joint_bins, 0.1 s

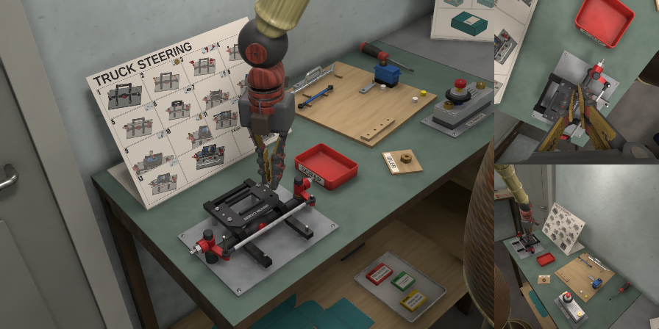R joints -38 23 41 89 -1 27 -89, 456 335 985, 0 -1 -100, -79 -61 0, 8. Torso joints 415. Base. Camera -200 773 1621, 68 -40 -61, -55 -83 -7

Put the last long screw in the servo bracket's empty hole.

128 128 128 128 128 128 128 11 128 128 128 128
